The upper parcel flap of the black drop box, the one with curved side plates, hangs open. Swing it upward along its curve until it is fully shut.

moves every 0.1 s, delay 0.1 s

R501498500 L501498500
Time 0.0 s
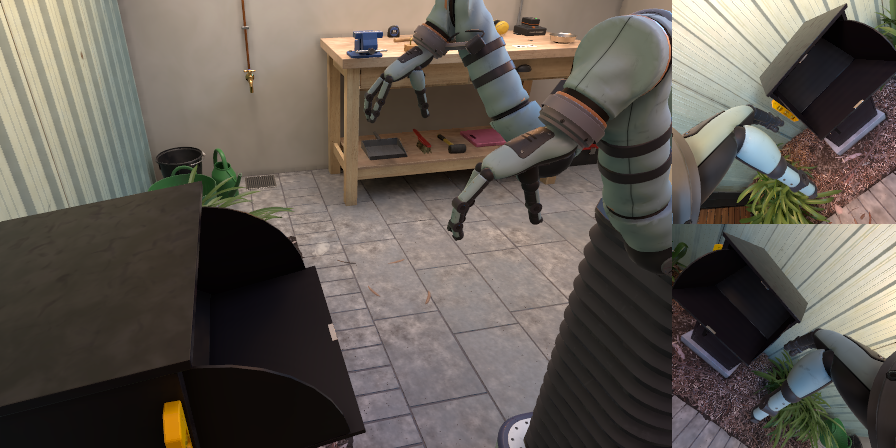C531 R528564453500600500402500479081t513490603i518589604m503590605e591576440 L545567365500600500598500521081t513510603i518411604m503410605e608582379

R500503499499500505500
R498512498497500512500e507536529
R496519497496499516500e512551548
R495524496495498518500e517552561
R493529495495499518500e522547569
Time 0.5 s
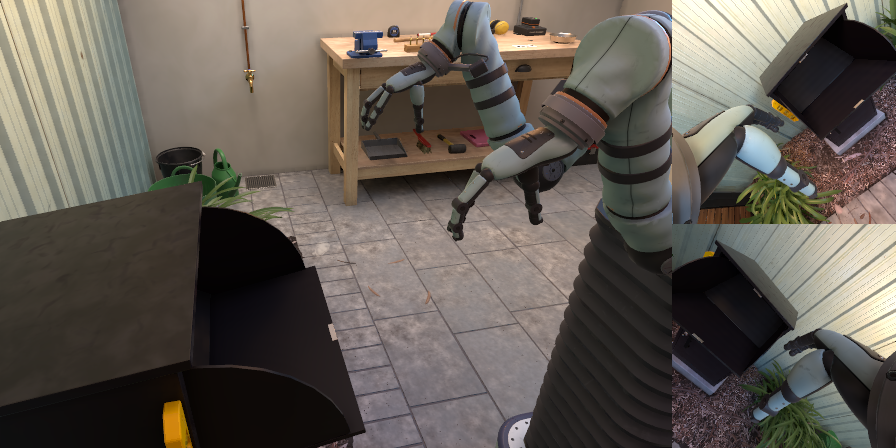C531 R525570452482598497404482479081t513490603i518589604m503590605e594588451 L545567365500600500598500521081t513510603i518411604m503410605e608582379

R492532494495499517500e526538571
R492534493495498518500e528528568
R492536492494498518500e530520557
R491536493494498518500e531516539
R491534493495498518500
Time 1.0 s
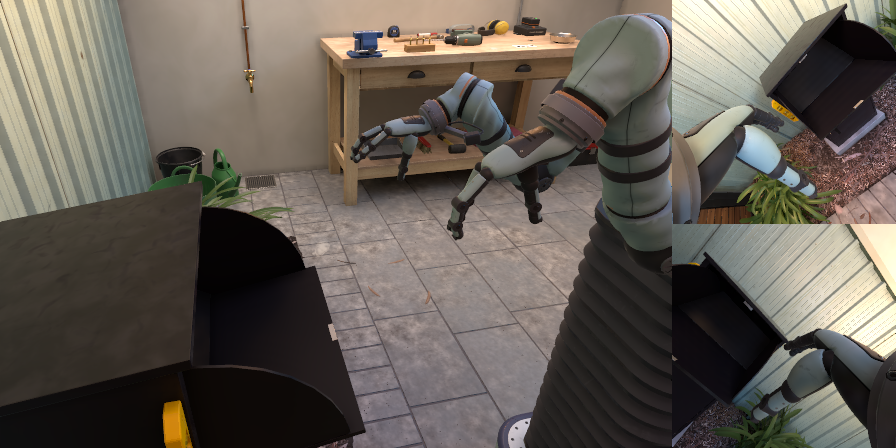C531 R519589448451587488416450480081t513490603i518589604m503590605e608607485 L545567365500600500598500521081t513510603i518411604m503410605e608582379

R492532493496499518500
R492530494495499518500 L502499499
R493527495495498518500
R495522495496498518500
R498515496497499514500
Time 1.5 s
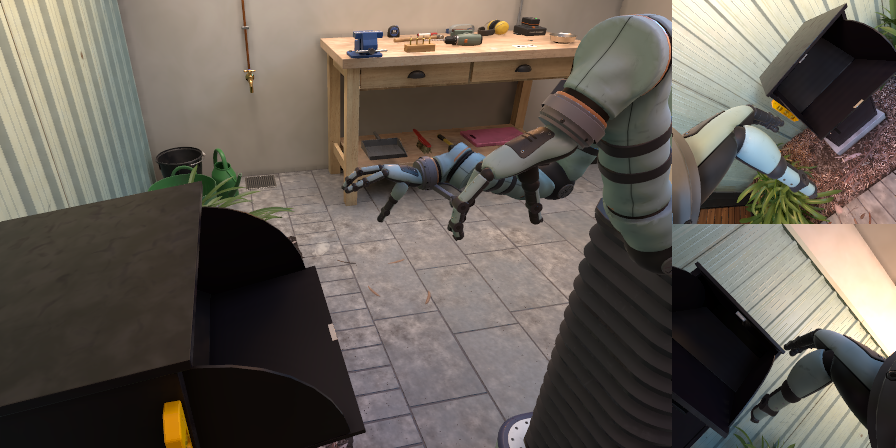C531 R513605445426565480437424483081t513490603i518589604m503590605e623613490 L545567365500600500598500521081t513510603i518411604m503410605e608582379

hold
hold
hold
hold
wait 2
R502496499
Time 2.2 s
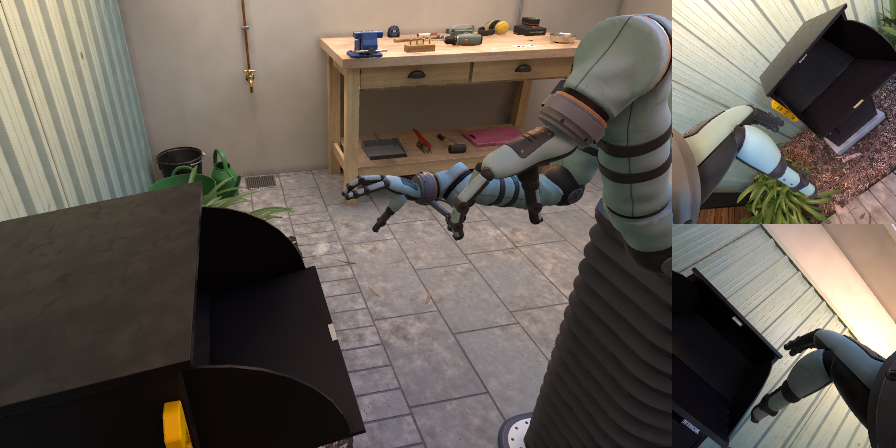C531 R513608444421558479445418485081t513490603i518589604m503590605e626615486 L545567365500600500598500521081t513510603i518411604m503410605e608582379

hold
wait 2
R501499500 L501499500
R501503500e499504499 L501503500e499506494
R501509500e499510498 L501509499e498512492
R501514499e499517497 L500514498e496518493
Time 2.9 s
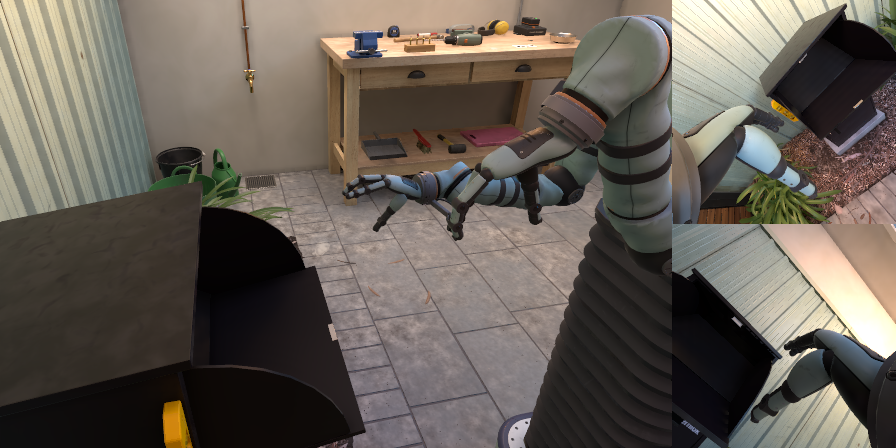C531 R513608444421558479445418485081t513490603i518589604m503590605e627616486 L545567365500600500598500521081t513510603i518411604m503410605e608583378

R500517499e499521497 L500518499e495522495
R500522499e499524497 L501523500e496526495
R501525499500500500500e501524497 L501526500e497528494
R502522500e500524498 L501523500500500499500e496525500
R502518500e499523499 L501521499e494522505
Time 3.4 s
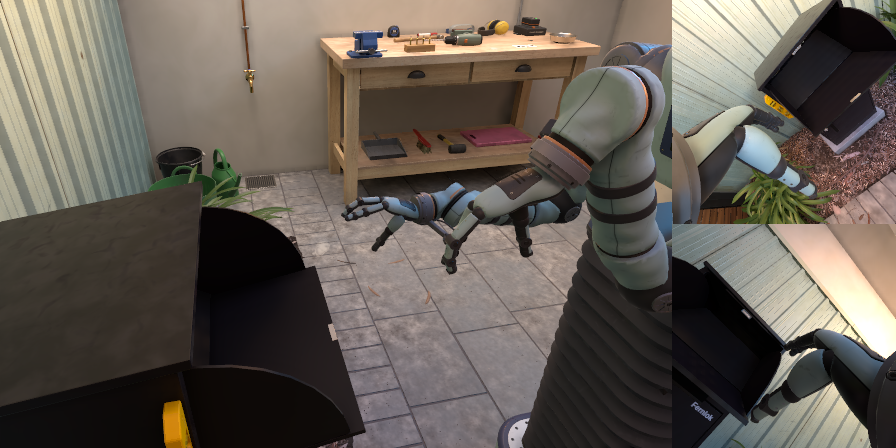C531 R513621443421558479444419485081t513490603i518589604m503590605e627627484 L545580365500600500598500521081t513510603i518411604m503410605e607597375

R501519500500500500500e498523499 L499524499501500499500e495524504
R500519500e498523499 L497530500501500498500e496526500
R500520500e498523498 L496534499501500497500e497528497
R501518500e499523499 L496533498500500497500e496528498
R502518500e498524499 L496534498500500497500e496529497
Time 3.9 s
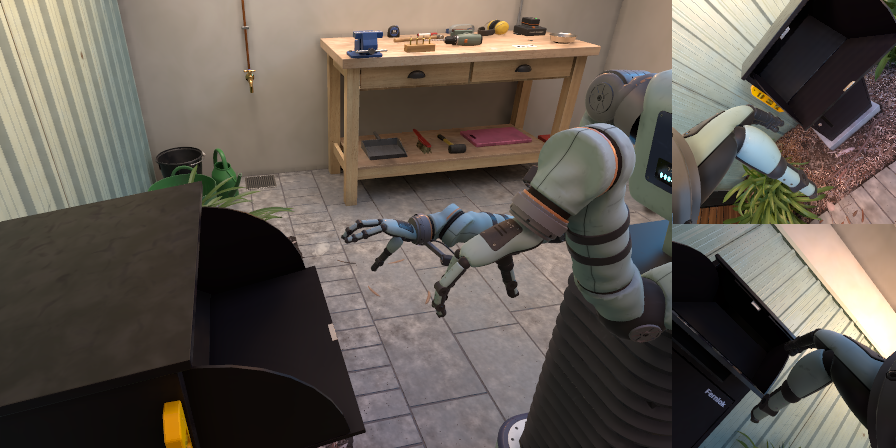C531 R513633444422558479444419485081t513490603i518589604m503590605e627640484 L543596364504600501598496521081t513510603i518411604m503410605e605611377

R501518500500500500500e498524499 L497533499501500497500e496529498
R501519500e497524499 L497535499501500497500e496529498
R501519500e498524499 L496537499501500497500e497531496
R501518500e497525499 L497536499501500497500e496530498
R501518499e497525499 L497538499501500496500e496531497
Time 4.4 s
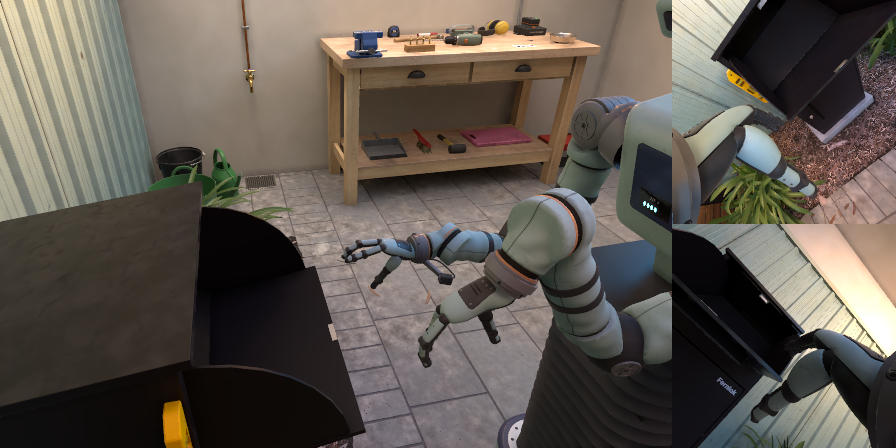C531 R513644444422558479444419485081t513490603i518589604m503590605e627653484 L541617364510599502597489521081t513510603i518411604m503410605e603627376

R501519499e497525499 L497539499501500496500e496532497
R501518500e497526499 L497539499501500496500e497532497
R501517500e497526499 L497539499501500496500e496532497
R501517500e497526498 L497539499501500496500e496532498
R501517500e497526498 L497541499501500496500e497533497
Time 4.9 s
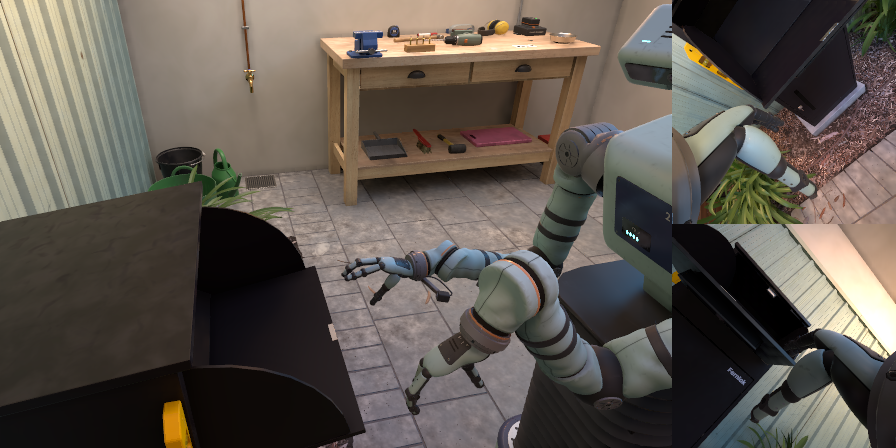C531 R513655444422559479444419485081t513490603i518589604m503590605e626668483 L539639363518598504596481521081t513510603i518411604m503410605e601645376

R501514500500500501500e496526498 L498538499501500497500e497532499
R501510500e494526499 L499530499500500497500e494528505
R501505500e495520498 L500519499500500498500e493519505
R501499500500500501500e497509498 L501508500e497509500
hold
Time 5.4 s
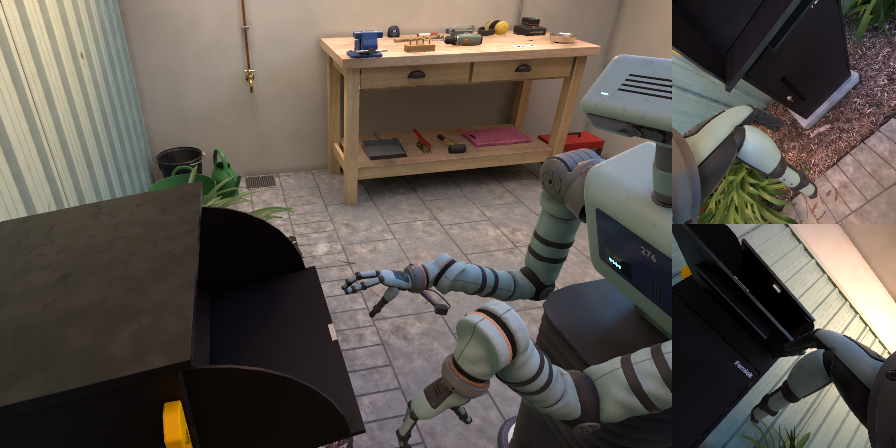C531 R513663444422558479444419485081t513490603i518589604m503590605e624681483 L537658363524597505595475520081t513510603i518411604m503410605e599660378

hold
hold
hold
R489504497
R478506495
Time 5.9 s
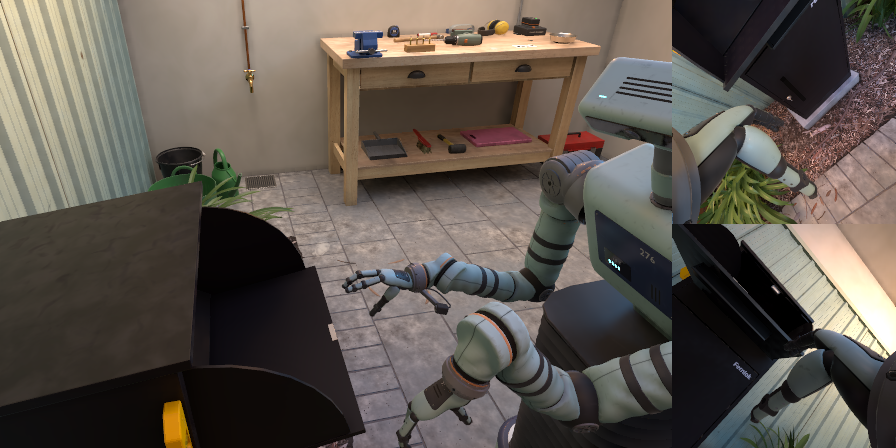C531 R513662444421557479445418485081t513490603i518589604m503590605e624681483 L537658363524597505595475520081t513510603i518411604m503410605e599660378

R472505494
R470502493
R472499493
R477496494
R486490497499500500500
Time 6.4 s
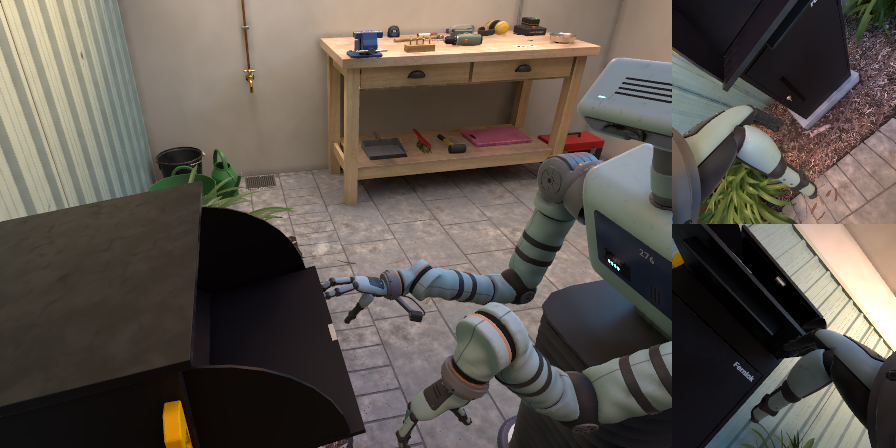C531 R498664440421557479445418485081t513490603i518589604m503590605e611680479 L537658363524597505595475520081t513510603i518411604m503410605e599660378

R495483499499500501500
R497474499
R494464498500500501500e478494504
R491458497500500502500m500504499e469490510
R487456496e465486507
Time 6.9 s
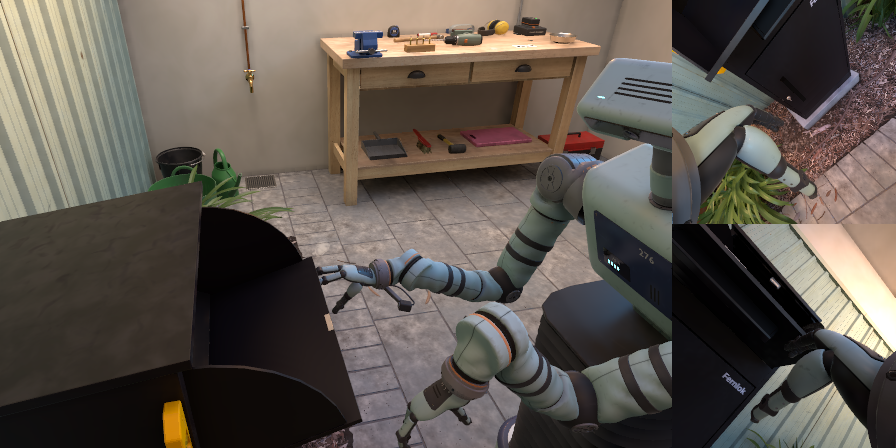C531 R492654439420556478446417485081t513490603i518589604m503587606e602678479 L537658363524597505595475520081t513510603i518411604m503410605e599660379

R481456495500500501500m500505499e462483499
R477458494500500502500m500505498
R472461494500500502500m500505498
R469464493499500502500m500505498
R466468492m500504499
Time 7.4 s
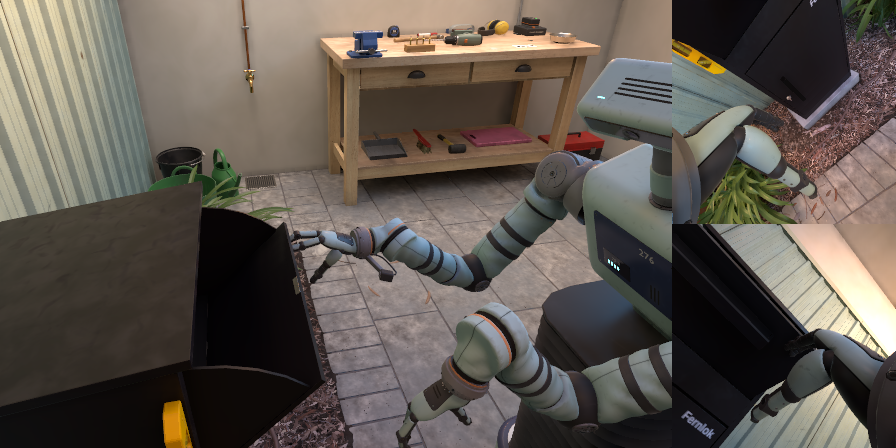C531 R480631437419554478448416486081t513490603i518589604m503589605e581669479 L537658363524597505595475520081t513510603i518411604m503410605e599660378

R464473491500500502500m500500501
R464478492m500498501
R466484492500500501500m500497501
R469488492500500501500
R472492493500500502500
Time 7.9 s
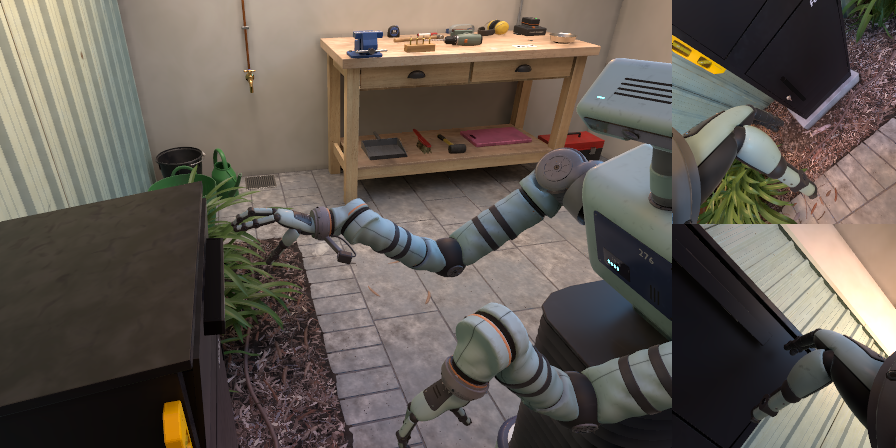C531 R460618432418552477450414486081t513490603i518589604m503591605e564653474 L537658363524597505595475520081t513510603i518411604m503410605e599660379

R478495494
R483497495
R488499497
R493499498
R497498499
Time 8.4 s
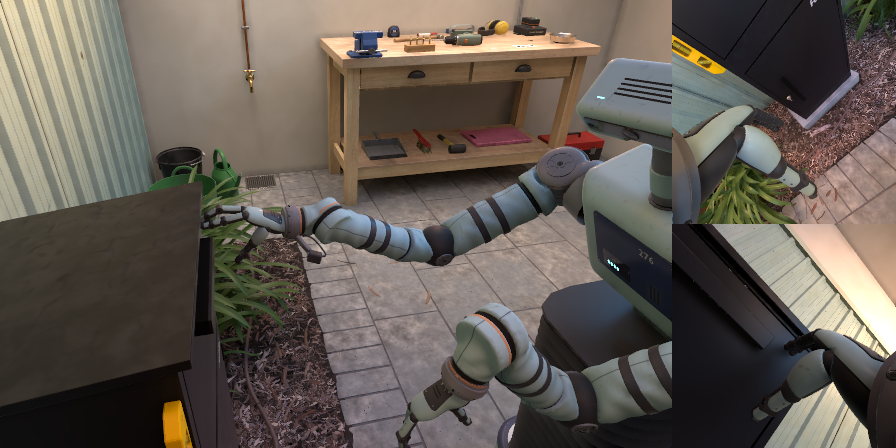C531 R448616430417550477452414486081t513490603i518589604m503590605e557643470 L537658363524597505595475520081t513510603i518411604m503410605e599660379

hold
hold
R512500502
R526500505m500502500
R539500508499500500500
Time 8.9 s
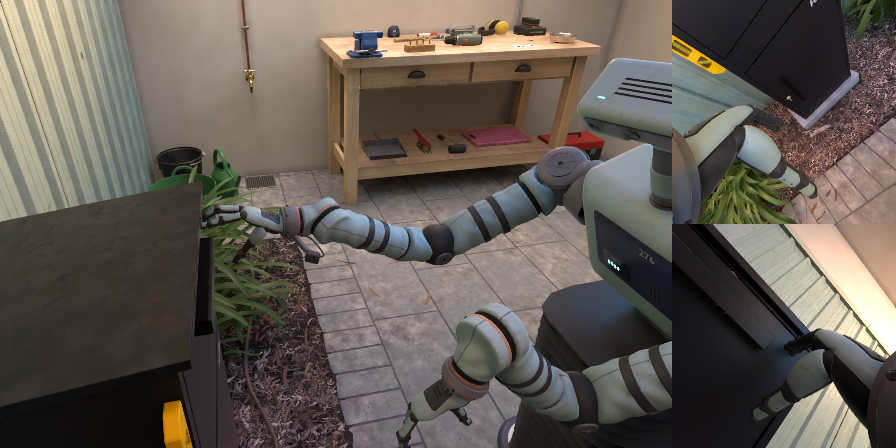C531 R449615430416550477452413486081t513490603i518589604m504589605e558644470 L537658363524597505595475520081t513510603i518411604m503410605e599660378

R547500510
R546501510
R539501509
R529501506
R520501503
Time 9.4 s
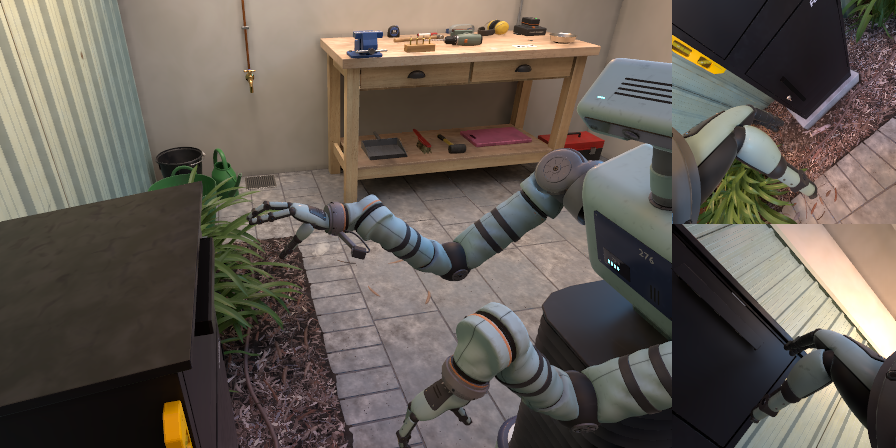C531 R471616435416550477452413487081t513490603i518589604m504590605e570659475 L537658363524597505595475520081t513510603i518411604m503410605e599660379

R511500502
hold
R502499500
hold
hold
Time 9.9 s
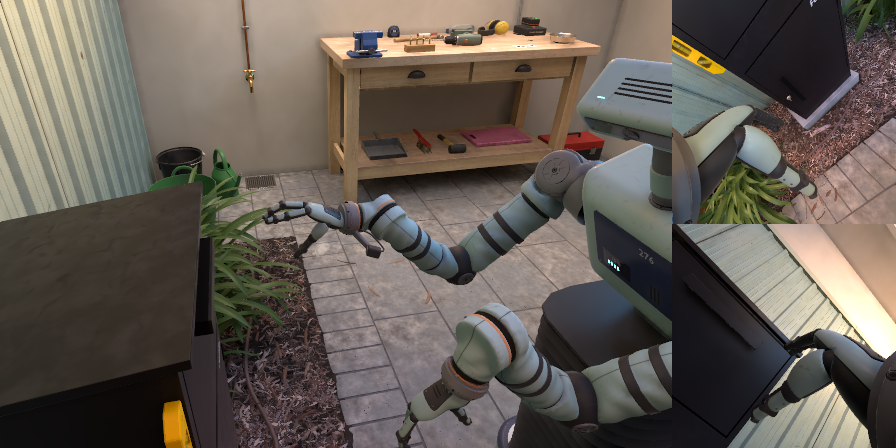C531 R476617436417550477452413487081t513490603i518589604m504590605e573662476 L537658363524597505595475520081t513510603i518411604m503410605e599660379

hold
hold
hold
hold
hold
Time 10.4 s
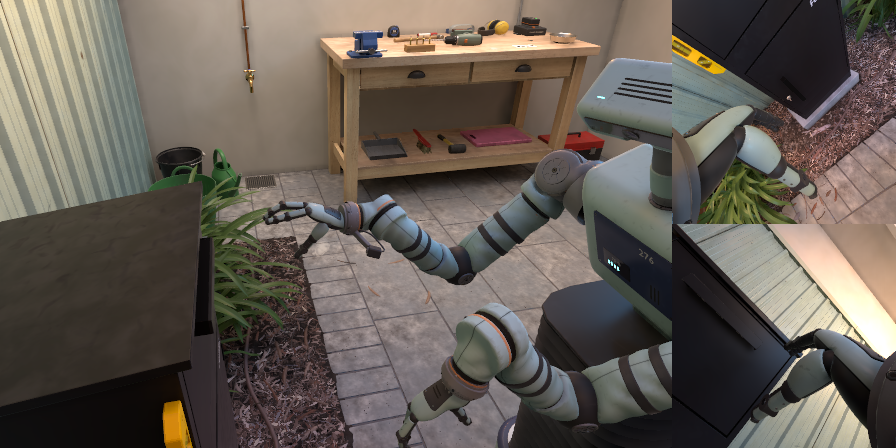C531 R476617436417550477452413487081t513490603i518589604m504590605e573662476 L537658363524597505595475520081t513510603i518411604m503410605e599660379

done
